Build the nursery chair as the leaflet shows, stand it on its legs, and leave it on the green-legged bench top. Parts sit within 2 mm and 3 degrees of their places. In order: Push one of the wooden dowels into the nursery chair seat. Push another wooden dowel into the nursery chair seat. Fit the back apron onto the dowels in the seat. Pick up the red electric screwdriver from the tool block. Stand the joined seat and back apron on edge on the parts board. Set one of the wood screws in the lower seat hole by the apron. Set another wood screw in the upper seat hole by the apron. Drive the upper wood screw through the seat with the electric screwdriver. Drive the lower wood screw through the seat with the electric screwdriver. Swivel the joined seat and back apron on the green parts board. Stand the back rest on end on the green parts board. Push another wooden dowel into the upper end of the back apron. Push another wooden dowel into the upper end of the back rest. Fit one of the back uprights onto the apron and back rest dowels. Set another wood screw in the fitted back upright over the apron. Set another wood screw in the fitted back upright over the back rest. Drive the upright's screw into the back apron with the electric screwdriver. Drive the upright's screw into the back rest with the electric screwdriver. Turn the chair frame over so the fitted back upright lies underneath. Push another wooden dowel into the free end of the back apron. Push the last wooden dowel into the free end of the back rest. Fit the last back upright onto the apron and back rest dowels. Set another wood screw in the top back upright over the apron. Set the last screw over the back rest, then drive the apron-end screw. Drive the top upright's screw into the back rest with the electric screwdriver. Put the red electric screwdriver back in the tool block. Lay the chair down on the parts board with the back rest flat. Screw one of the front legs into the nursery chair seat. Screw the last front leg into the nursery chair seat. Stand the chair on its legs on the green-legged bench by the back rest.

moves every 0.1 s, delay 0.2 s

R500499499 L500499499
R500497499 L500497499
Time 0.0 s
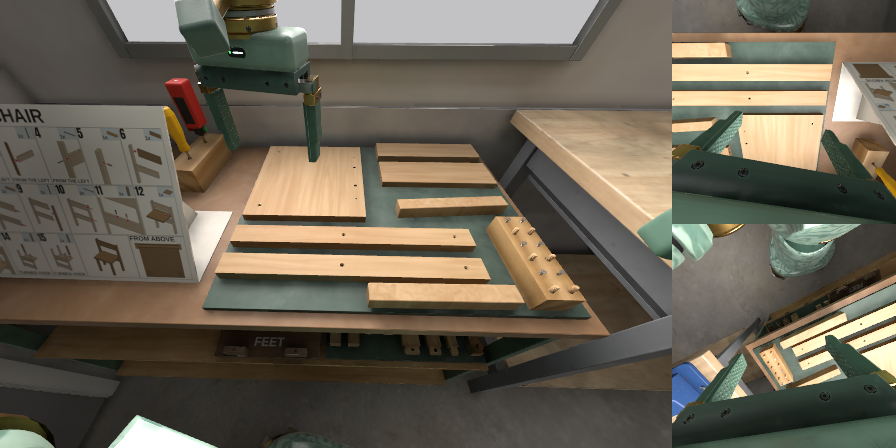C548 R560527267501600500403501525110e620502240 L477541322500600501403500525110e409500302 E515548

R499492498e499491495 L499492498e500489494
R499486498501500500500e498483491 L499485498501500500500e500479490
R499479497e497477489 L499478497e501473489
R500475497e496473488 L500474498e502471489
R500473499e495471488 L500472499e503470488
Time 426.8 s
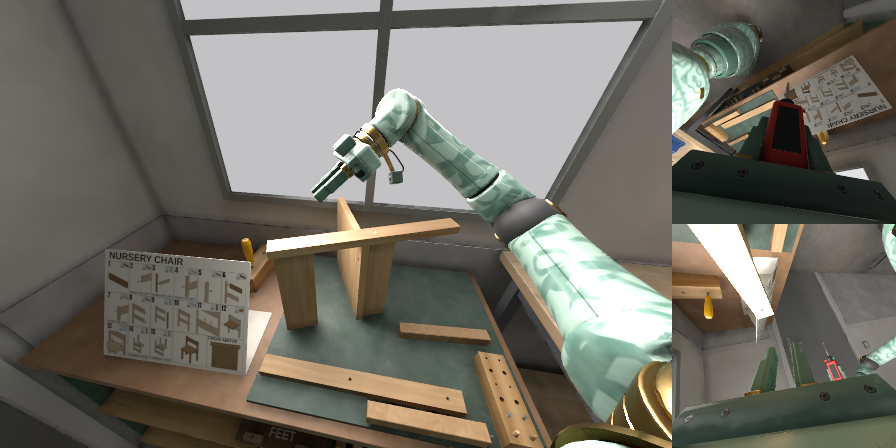C532 R484550351428564472528490405020e576550331 L391534282521596519435499576042e373523213 E472532

hold
hold
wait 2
R502503505505497499526
R503507512511494498500
R504510520517491497500
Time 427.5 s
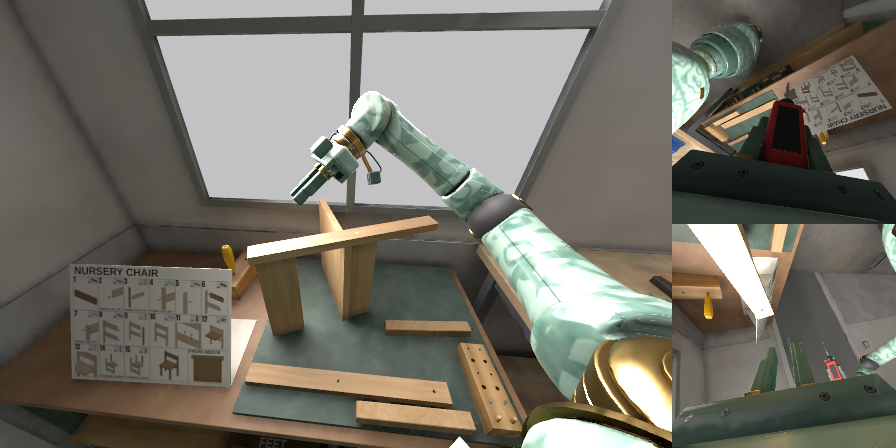C532 R478550350430564469533490406020e571550335 L389534277520596520432499573042e374523207 E469532

R505513525522489496500
R506515528525487495500
R506516529526487494500
R506515529525487494500
R506515530525487495500
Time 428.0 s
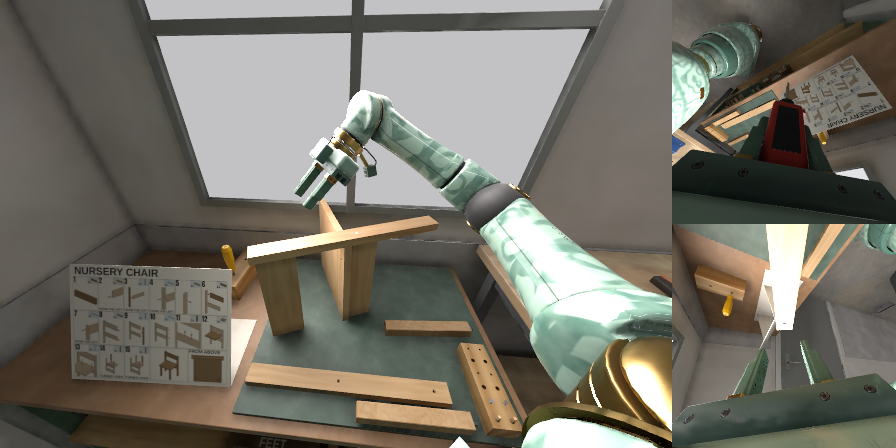C532 R480556361438576479549516414046e568545336 L389534277520596520432499573042e374523207 E469532

R506514530526486495500
R506515530525486494500
R506514531524486492500
R506514531523485490500
R506514530521484488500
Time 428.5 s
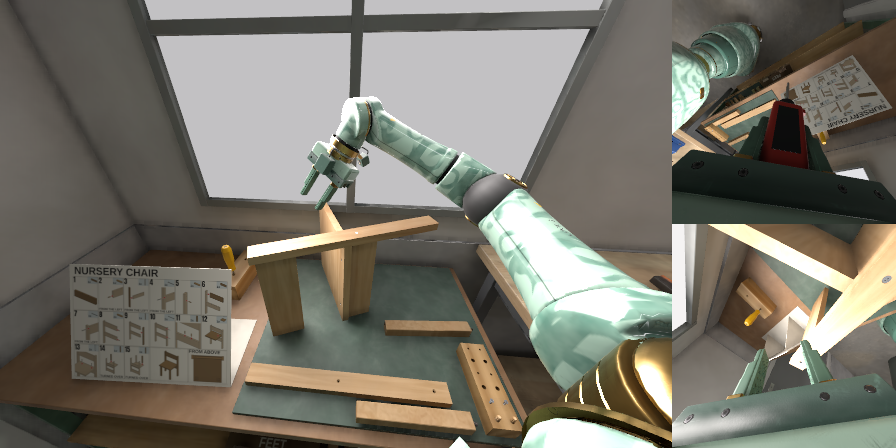C532 R483564377449586502570543444046e566542336 L389534277520596520432499573042e374523207 E469532

R506514529520484486500
R507514529519484485500
R507513529518484484500
R507513530518484484500
R507513530519484484500
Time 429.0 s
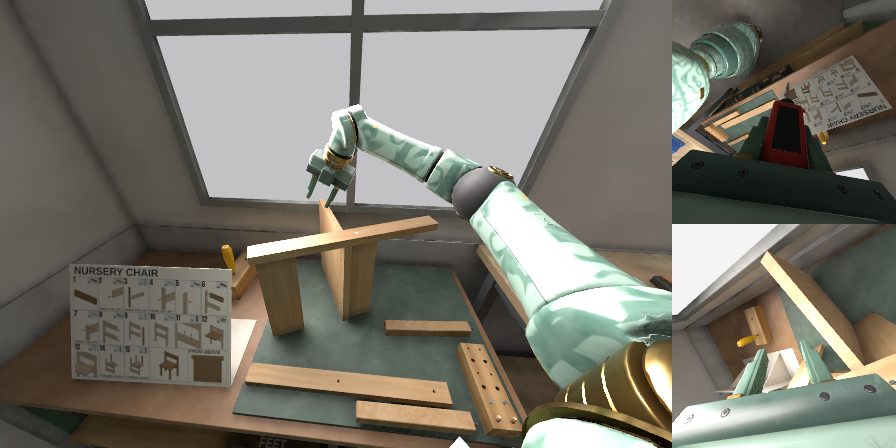C532 R486572393465591522591539484046e561539337 L389534277520596520432499573042e374523207 E469532

R507513529518484484500
R506511527517485485500
R504509522514488489500
R503506515510492492500
R502504508506495495500
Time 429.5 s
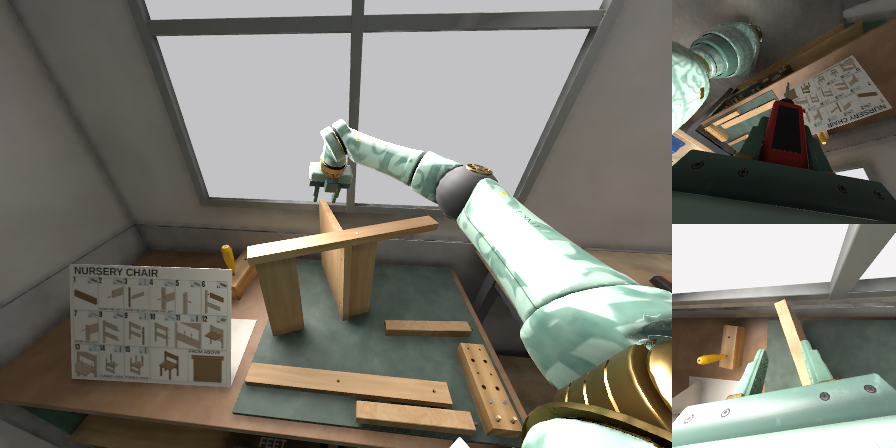C532 R489578409481588543597510521046e554539337 L389534277520596520432499573042e374523207 E469532

R501501504
hold
hold
R501499499500500500500
hold
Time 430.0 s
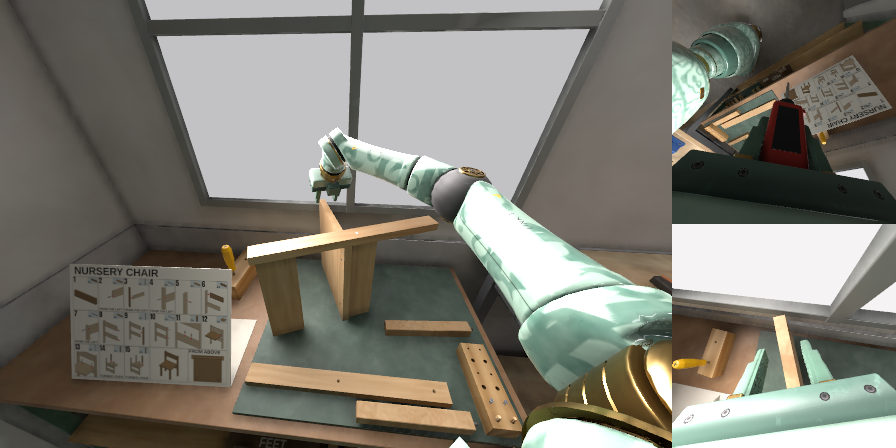C532 R490580413484585550595500530046e553540337 L389534277520596520432499573042e374523207 E469532

R500501500
R499510505
R498520510501500499500
R496526514
R495527515
R496526516
R496524515
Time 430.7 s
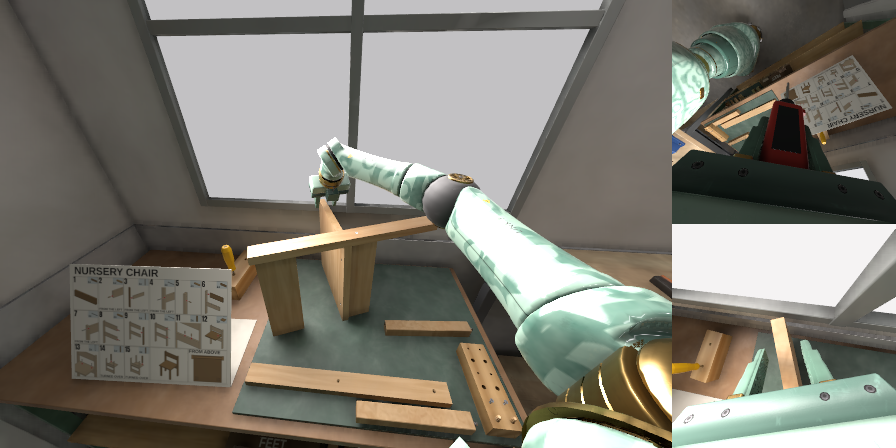C532 R489588417485585551595499530046e548543337 L389534277520596520432499573042e374523207 E469532

R498515509
R499505503
hold
R501499499500500500460
R501499499500500500460
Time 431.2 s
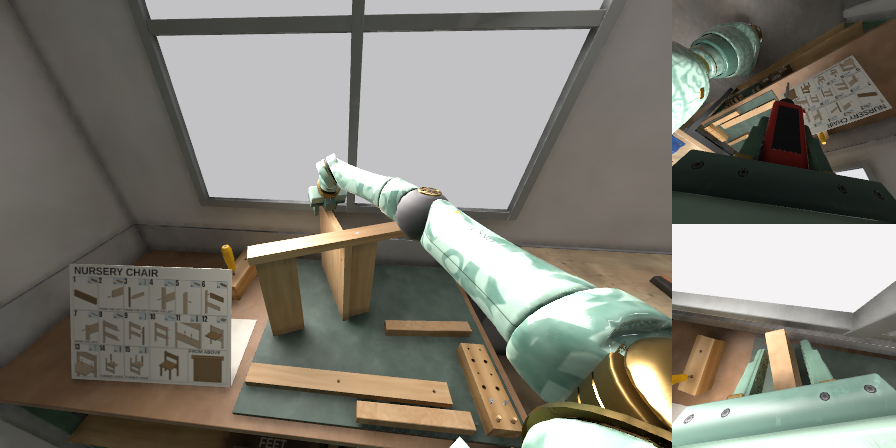C532 R487597423485585551595499530046e538548336 L389534277520596520432499573042e374523207 E469532

R500499499500500500460
R501499500500500500481
hold
hold
hold
